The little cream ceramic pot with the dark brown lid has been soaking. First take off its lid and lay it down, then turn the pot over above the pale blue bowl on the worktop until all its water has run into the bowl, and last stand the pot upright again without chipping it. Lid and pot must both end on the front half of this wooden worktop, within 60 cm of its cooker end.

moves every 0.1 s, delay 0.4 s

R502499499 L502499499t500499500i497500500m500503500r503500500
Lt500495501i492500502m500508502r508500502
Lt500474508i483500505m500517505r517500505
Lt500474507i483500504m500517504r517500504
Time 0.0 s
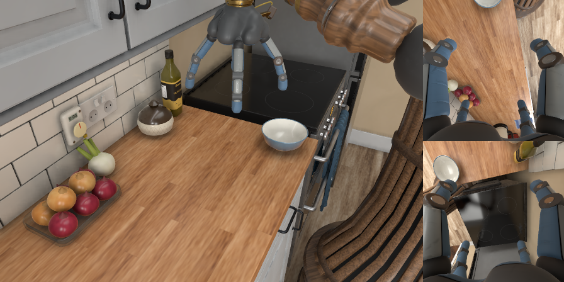C535 R527561557498600497490503599195t500390679i609500679m500609679r391500679e604514627 L516586437500600500600500495195t500610679i610500679m500390679r390500679e578540356

Lt500473506i483500504m500517504r517500504
Lt500470501i483500502m500517502r517500502
Lt500466497i483500502m500517502r517500502
Lt500466494i483500501m500517501r517500501
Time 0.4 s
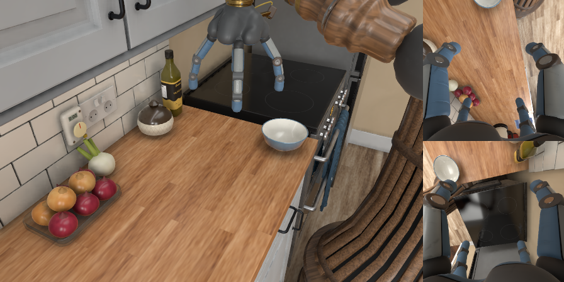C535 R527561557498600497490503599195t500390679i609500679m500609679r391500679e604514627 L516586437500600500600500495172t500594684i598500682m500402682r402500682e578540356

Lt500468490i483500500m500513500r517500500
Lt500469487i483500499m500510499r517500499
Lt500472486i483500499m500507499r517500499
Lt500478488i483500498m500506498r517500498
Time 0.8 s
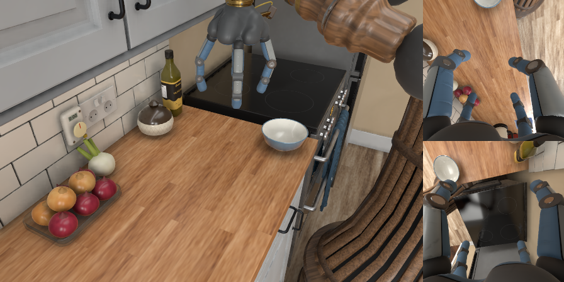C535 R527561557498600497490503599195t500390679i609500679m500609679r391500679e604514627 L516586437500600500600500495110t500553685i577500685m500423685r423500685e578540356

Lt500482490i483500497m500505498r517500497
Lt500484491i487500497m500505498r513500497
Lt500484491i490500497m500505498r510500497
Lt500483483i493500497m500505498r507500497
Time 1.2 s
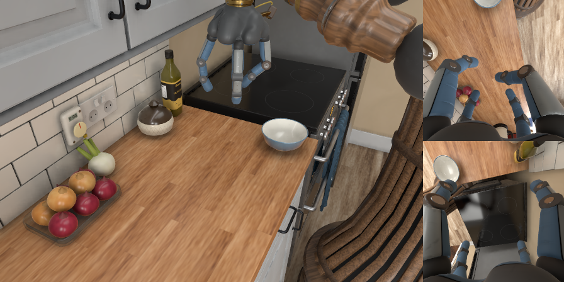C535 R527561557498600497490503599195t500390679i609500679m500609679r391500679e604514627 L516586437500600500600500495059t500514670i556500684m500436684r444500684e578540356

L503499499t500482482m500505498
Lt500483482m500505498
Lt500485480
Lt500489484
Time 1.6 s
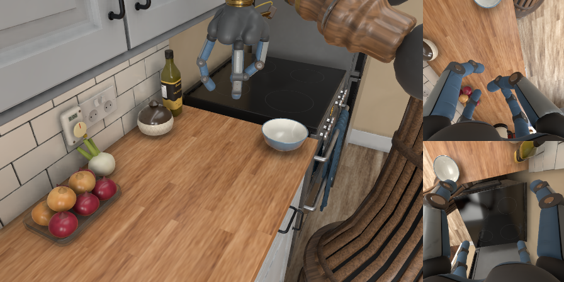C535 R527561557498600497490503599195t500390679i609500679m500609679r391500679e604514627 L516586437500600500600500495030t500492657i540500681m500442682r460500681e578540356

L502499499t500494489
Lt500498493
R502503499e497505499 L502503499t500499495e499505502
R502509499e497511499 L501509499e499511502
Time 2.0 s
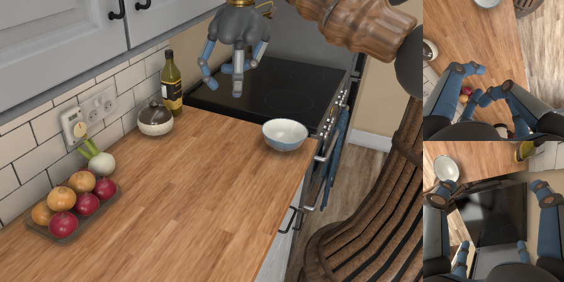C535 R527561557498600497490503599195t500390679i609500679m500609679r391500679e604514627 L517586437500600500600500495003t500470632i537500679m500447679r463500679e579540356

R501516499e496518499 L501516499e499518502
R501521499e496522499 L501521499e499522502
R501525499e497525500 L502526499e499525501
R502524500e497525500 L502525499e499524501
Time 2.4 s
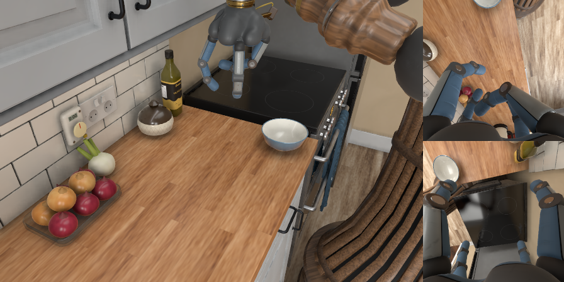C535 R528563557498600497490503599195t500390679i609500679m500609679r391500679e604515627 L517587437500600500600500495000t500466622i537500679m500448679r463500679e579541356

R502522499e497524500 L502522499e499523502
R502520499e497522499 L502520500e499522502
R502520499e497522499 L502520500e499523502
R502521499e497523499 L501521499e499523502
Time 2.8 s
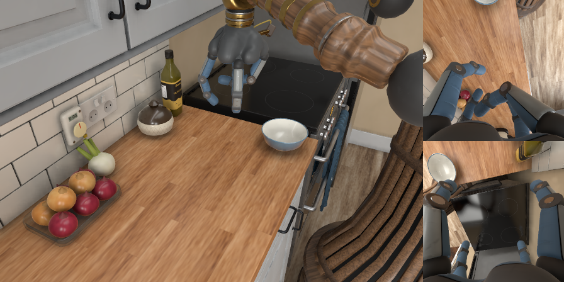C535 R527573557498600497490503599195t500390679i609500679m500609679r391500679e604524627 L517598437500600500600500495000t500466621i537500679m500448679r463500679e579550356

R502521499e497523499 L501521499e499523502
R502520499e497523499 L501521499e499523502
R502520499e497523499 L502520499e499523502
R501519499e497522499 L502519499e499522502
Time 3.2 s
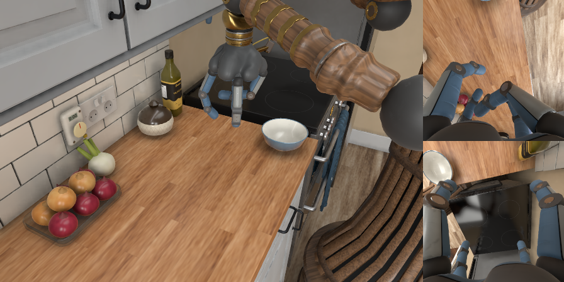C535 R527583557498600497490503599195t500390679i609500679m500609679r391500679e604534627 L517607437500600500600500495000t500466621i537500679m500448679r463500679e579560355

R501515500e497520498 L501515500e499520503
R502508500e497513498 L501509500e498513503
R502502499
hold
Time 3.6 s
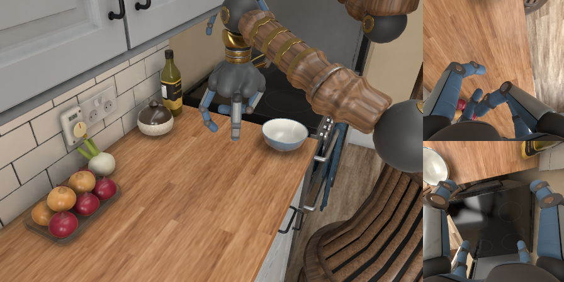C535 R527593557498600497490503599195t500390679i609500679m500609679r391500679e604544627 L517617436500600500600500495000t500466621i537500679m500448679r463500679e579570355

Lt500500501
hold
hold
L500500501500501501500e500496501
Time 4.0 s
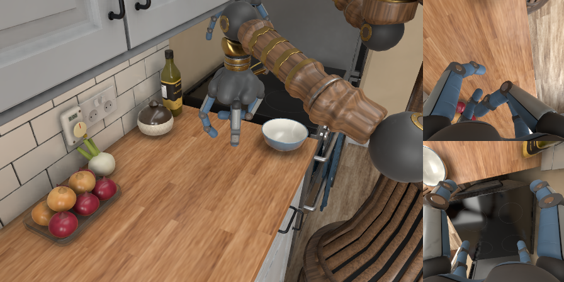C535 R527596557498600497490503599195t500390679i609500679m500609679r391500679e604549627 L517620437500600500600500495000t500466621i537500679m500448679r463500679e579575356

L499501505501502503500e500492501
L494503513502504506500e499491503
L489505521503506509500e497497506
L485507528504508512500
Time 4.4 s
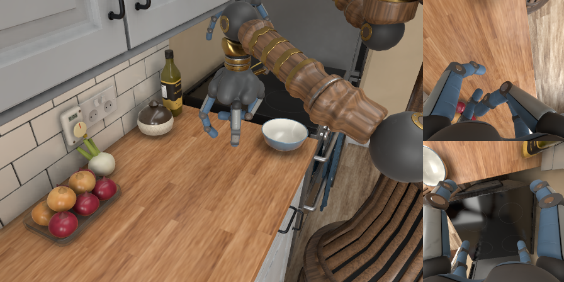C535 R527596557498600497490503599195t500390679i609500679m500609679r391500679e604549627 L517621437500600500600500495000t500466622i537500679m500448679r463500679e579575356

L483507532505510514500
L483507533506510515500
L483508533506510515500
L482508532505510515500
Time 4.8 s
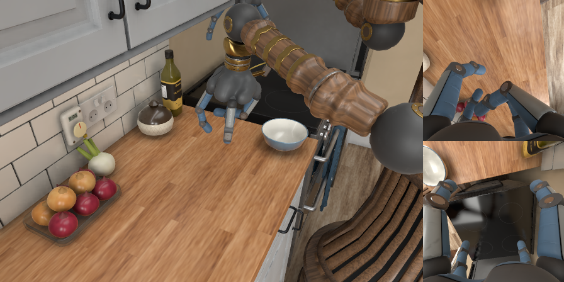C535 R528596557498600497490503599195t500390679i609500679m500609679r391500679e604549627 L512623444490599503599511488000t500466622i537500679m500448679r463500679e578572357

L482508532505510515500
L482508533506510515500
Re497500499 L482509533506510515500e496522508
L482508532505510515500e496523509
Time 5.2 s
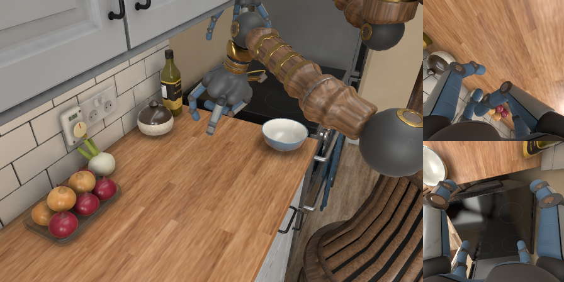C535 R527596557498600497490503599195t500390679i609500679m500609679r391500679e604549627 L503626459470595514591532475000t500466622i537500679m500448679r463500679e576576360

L482508532505510515500e496523510
L481508532505509514500
L479507531505508512500
L475504529504505508500
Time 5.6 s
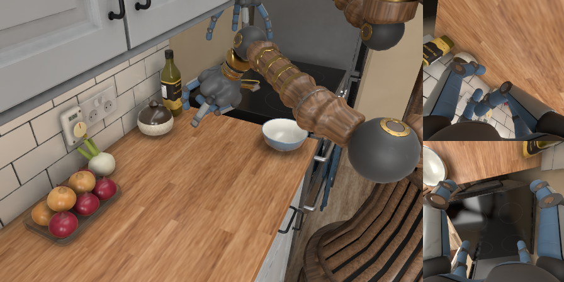C535 R527596557498600497490503599195t500390679i609500679m500609679r391500679e604549627 L493630474454585526578552465000t500466622i537500679m500448679r463500679e574582364

L472502526502502504500
L470500526
L469499525
L471499522500500500500
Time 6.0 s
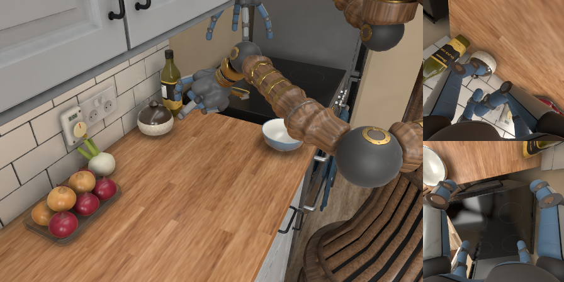C535 R527596557498600497490503599195t500390679i609500679m500609679r391500679e604549627 L483633489444574537562567460000t500466622i537500679m500448679r463500679e572590369

L476499519
L485499512
L493498505
L498498501
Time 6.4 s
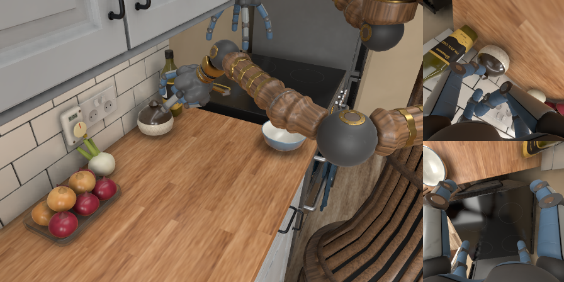C535 R527596557498600497490503599195t500390679i609500679m500609679r391500679e604549627 L469634500444573538561568459000t500466622i537500679m500448679r463500679e567590384

hold
hold
hold
L501500500
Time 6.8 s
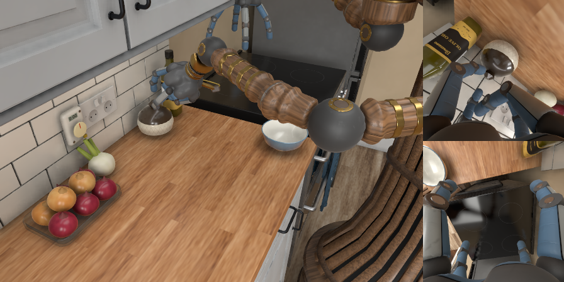C535 R527596557498600497490503599195t500390679i609500679m500609679r391500679e604549627 L463634505444573538561568459000t500465622i537500679m500448679r463500679e565589394

L499500501
L495502503
L491505506
L489507508
L487508509
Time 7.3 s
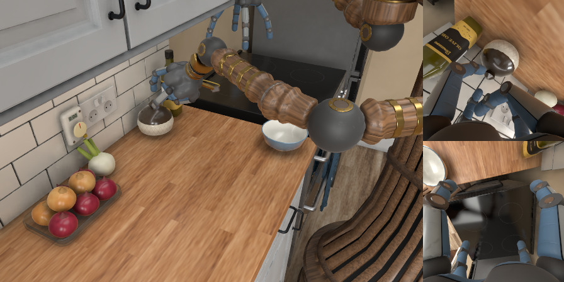C535 R527596557498600497490503599195t500390679i609500679m500609679r391500679e604549627 L463634505444573538561568459000t500466622i537500679m500448679r463500679e565589394

L488507508
L490505507
L494502504
L499500502
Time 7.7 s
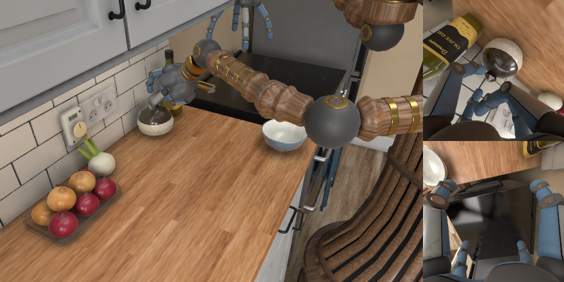C535 R527596557498600497490503599195t500390679i609500679m500609679r391500679e604549627 L459636508444573538561568459000t500466622i537500679m500448679r463500679e564590400

L501499499
hold
hold
hold
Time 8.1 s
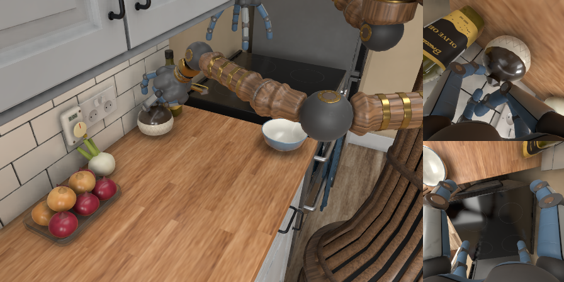C535 R527596557498600497490503599195t500390679i609500679m500609679r391500679e604549627 L454639511444573538561568459000t500466622i537500679m500448679r463500679e564591407

Li493500501r507500501
hold
Li493500501r507500501
Li493500500r507500500
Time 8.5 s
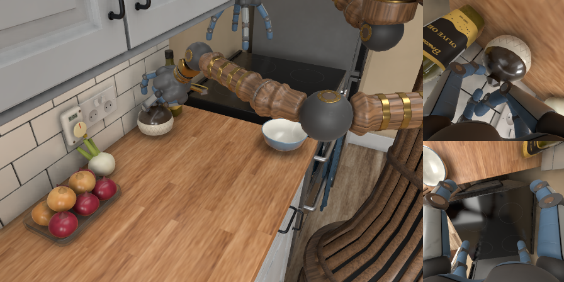C535 R527596557498600497490503599195t500390679i609500679m500609679r391500679e604549627 L453639511444573538561568459000t500466622i537500679m500448679r463500679e564591407

Li492500500r508500500
Li491500499r509500499
Lt500500499i491500498r509500498
Li488500496r511501497
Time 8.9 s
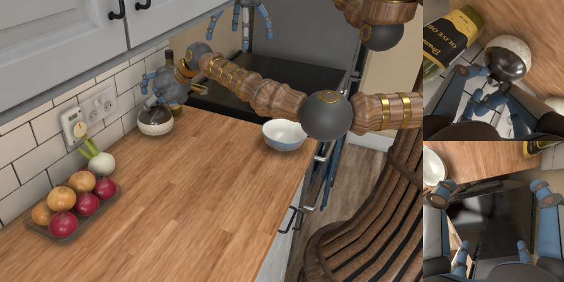C535 R527596557498600497490503599195t500390679i609500679m500609679r391500679e604549627 L453639511444573538561568459000t500465622i530500680m500448679r470500680e564591407

Li486501494r513501495
Li485501493r515502493
Li485502493r515503493
Lt500500501r515504493
Li485503493
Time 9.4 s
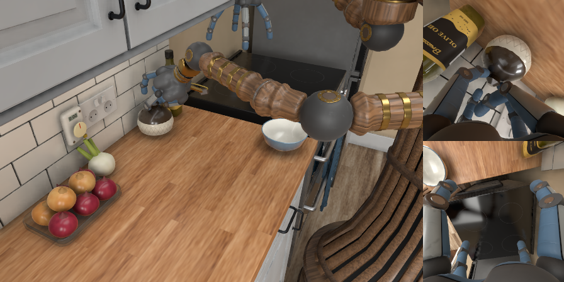C535 R527596557498600497490503599195t500390679i609500679m500609679r391500679e604549627 L454639511443573538561568459000t500466621i525499682m500448679r474499682e564591407

L501499499
L501497499
L504493498e500502503
L508488496
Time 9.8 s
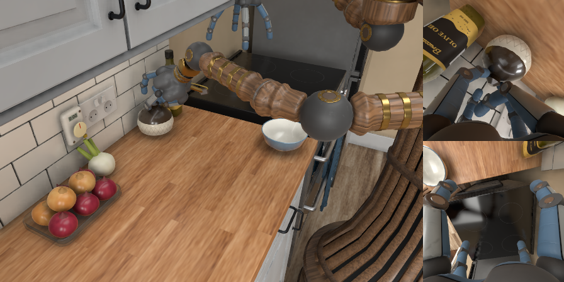C535 R527596557498600497490503599195t500390679i609500679m500609679r391500679e604549627 L454639511443573538561568459000t500466622i525500681m500448679r475500682e564591407

L514487492
L518490491
L514493493
L508496496
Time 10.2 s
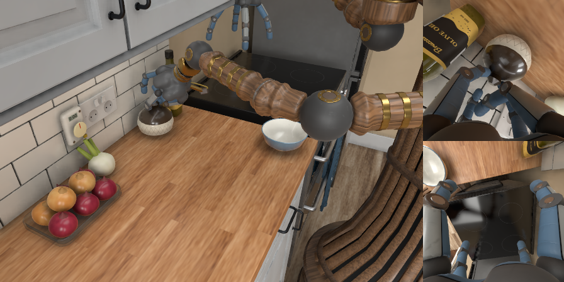C535 R527596557498600497490503599195t500390679i609500679m500609679r391500679e604549627 L454638511443573538561568459000t500465622i525503681m500448679r475503682e564591406

L504498498
hold
hold
hold
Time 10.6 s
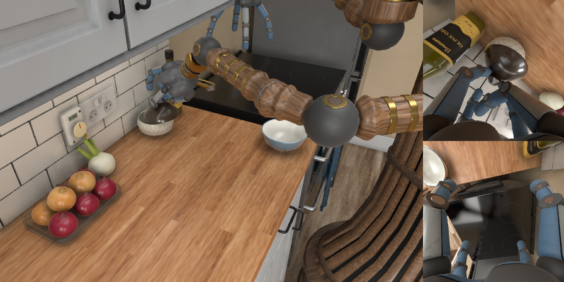C535 R528596556498600497490503599195t500390679i609500679m500609679r391500679e604549627 L459634508443573538561569460000t500466622i525503681m500448679r475504682e565590399

hold
hold
L504498498
L509498495500499500500
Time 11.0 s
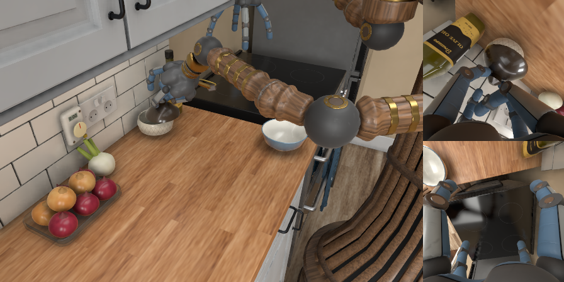C535 R527596557498600497490503599195t500390679i609500679m500609679r391500679e604549627 L460634508443573538561568459000t500465622i525503681m500448679r475504682e565590398

L521499488500498500500
L532499481500496500500
L538500473500495500500
L541502469500495500500e510507461
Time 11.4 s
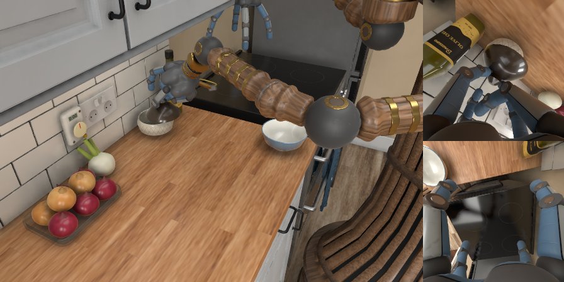C535 R527596557498600497490503599195t500390679i609500679m500609679r391500679e604549627 L461634507443573538561568459000t500465622i525503681m500448679r475504682e565590398

L541505466500495500500e511509463
L539506466500494499500e513508463
L539506465500494499500e513506467
L539506465500495499500e515506466
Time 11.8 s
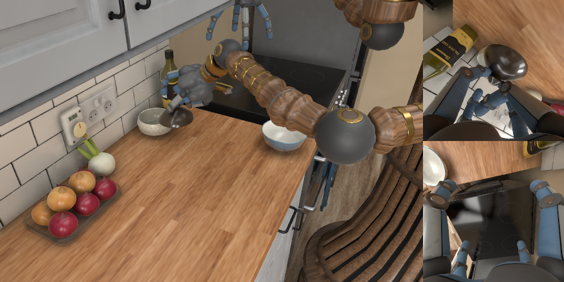C535 R527596557498600497490503599195t500390679i609500679m500609679r391500679e604549627 L475634498441573534563569463000t500465622i525503681m500448679r475504682e567590385

L539505465500495499500e516507468
L539506465499494499500e516507471
L538508465499494499500e517508472
L536511468500494499500
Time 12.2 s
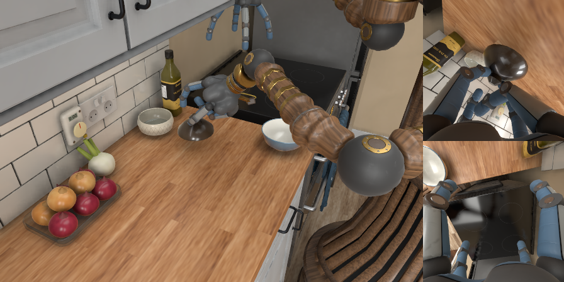C535 R527596557498600497490503599195t500390679i609500679m500609679r391500679e604549627 L492637483438572530565569469000t500465622i525503681m500448679r475504682e573593367

L529518474500495499500
L522524481499496499500
L513523489
L506518495500499500500
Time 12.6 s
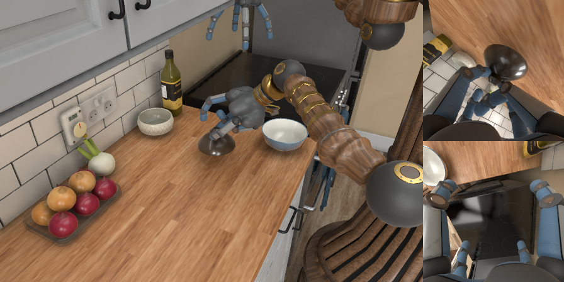C535 R527596557498600497490503599195t500390679i609500679m500609679r391500679e604549627 L508641468436573524568569475000t500466622i525503681m500448679r475504682e581597353

L502512497500499500500
L502507499
L502503499
L501502499
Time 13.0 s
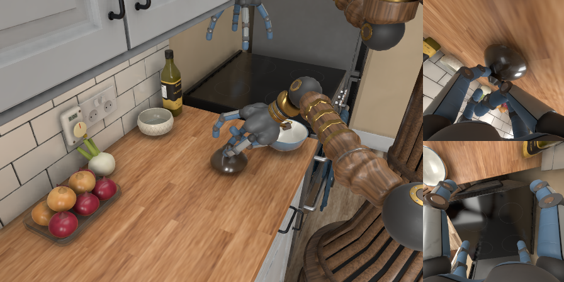C535 R527596557498600497490503599195t500390679i609500679m500609679r391500679e604549627 L516650461435573521569568478000t500465622i525503681m500448679r475504682e587602346

hold
hold
Li507500500r493500500
hold
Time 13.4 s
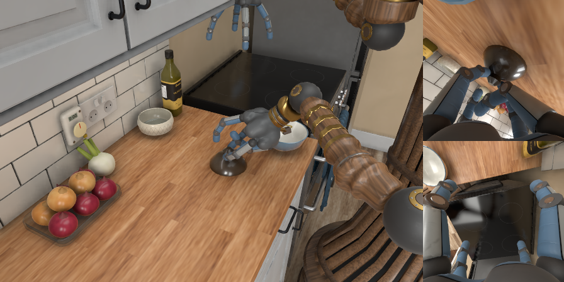C535 R528596557498600497490503599195t500390679i609500679m500609679r391500679e604549627 L516653461434573520569569478000t500465622i525502681m500448679r475502682e588604345

Li507500500r493500500
Li507501499r493501499
Lt500500499i507501499r492500500
Li508500500r491500500
Li509499500r492499500
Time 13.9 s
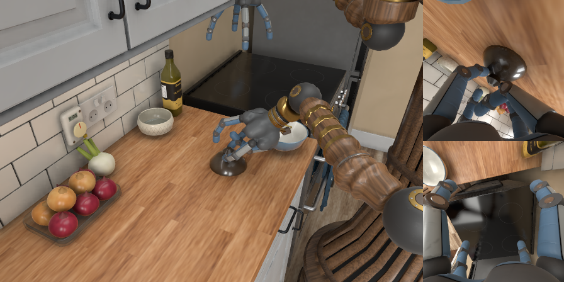C535 R527596557498600497490503599195t500390679i609500679m500609679r391500679e604549627 L516653461435573520570568478000t500465622i530501681m500448679r470501681e588605345

Li507498500r494499499
Li505499499r496499499
Lt500500501i503499499r497499499
Lr498499499
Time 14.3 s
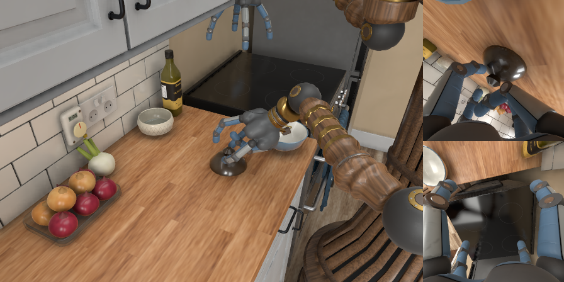C535 R527596557498600497490503599195t500390679i609500679m500609679r391500679e604549627 L516653461435573520570568478000t500465621i538502680m500448679r461502681e588605346

hold
L502498500t500512520i487500499m500519499r513500499
L503490499t500549550i492500500m500515500r507500500e499498501
L503479499t500567550i501500500m500506500r499500500e498492500
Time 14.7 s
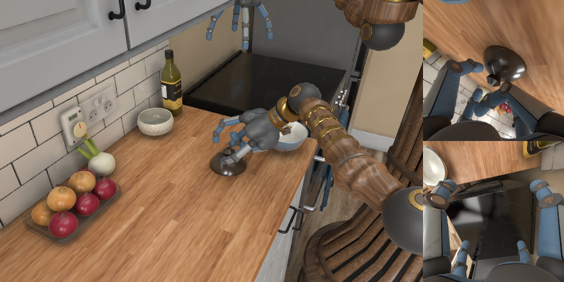C535 R527596557498600497490503599195t500390679i609500679m500609679r391500679e604549627 L516653461435573520570568478000t500466622i544500679m500448679r456500679e588605346

L502466500501499499500t500560531i511500500m500492500r489500500e495482502
L499456504501498498500t500544510i516500500m500485500r484500500e490475507
L485457514503495495500t500531503i518500500m500483500r482500500
L472465524505492492500t500525501i518500500m500482500r482500500
L466478531506490492500t500520501i518500500m500482500r482500500
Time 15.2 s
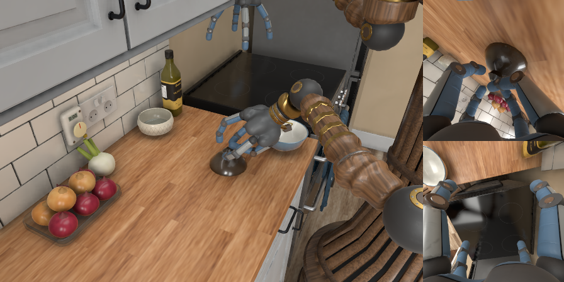C535 R527596557498600497490503599195t500390679i609500679m500609679r391500679e604549627 L516649461435573520570568478027t500508668i538500679m500461679r462500679e587603345

L466491534506490492500t500518500i518500500m500482500r482500500
L468503535506490492500t500517500i519500500m500481500r481500500e479505547
L469509536506490493500t500515499i517500499m500483499r483500499e482510548
L468514537507490494500e484510550
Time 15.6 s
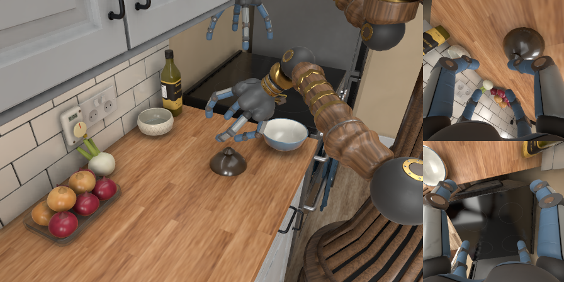C535 R528596557498600497490503599195t500390679i609500679m500609679r391500679e604549627 L510632466439577519576563487097t500559679i558500679m500442679r442500679e580592354

L467516537507490494500t500505500e487509550
L465518534506490494500i502500500r498500500e490510551
L463518530506490494500
L462517525506491495500
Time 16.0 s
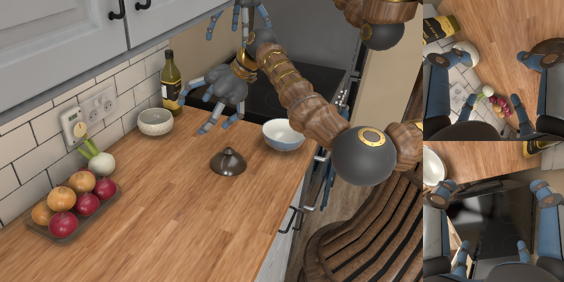C535 R527596557498600497490503599195t500390679i609500679m500609679r391500679e604549627 L495632482447583517585553505142t500581679i580500679m500420680r420500679e570592375

L462514520506491495500
L468511515505493496500
L476507511504495498500
L487504506502497500500
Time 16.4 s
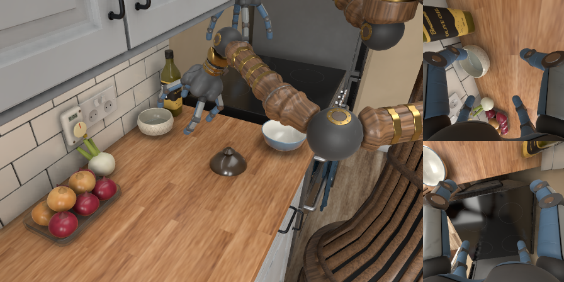C535 R527596557498600497490503599195t500390679i609500679m500609679r391500679e604549627 L479640498455587518588541523152t500586679i586500679m500415679r414500679e565595397

L496501501
hold
hold
hold
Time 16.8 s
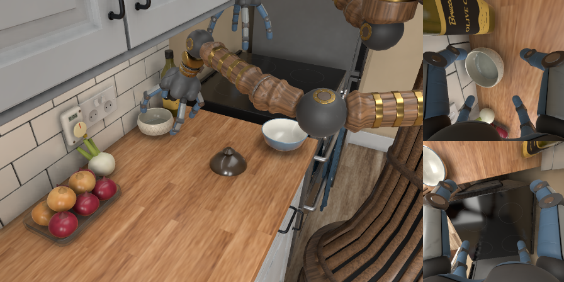C535 R527596557498600497490503599195t500390679i609500679m500609679r391500679e604549627 L465645506460590520588531535152t500586679i586500679m500415679r414500679e564594416

hold
L500500500
L498501500500500499500
L494505503499500497500
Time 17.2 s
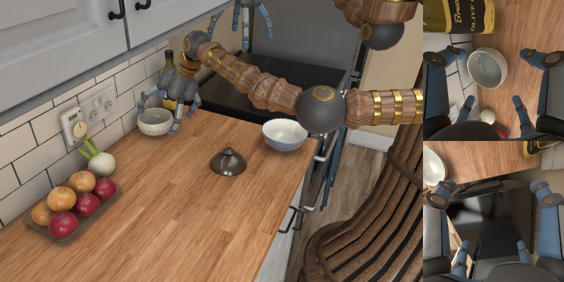C535 R527596556498600497490503599195t500390679i609500679m500609679r391500679e604549627 L463645507459589520588532536152t500586679i586500679m500415679r414500679e564594417

L490509506498500496500
L489511507498500496500
L489510506498499497500
L492510504498499498500
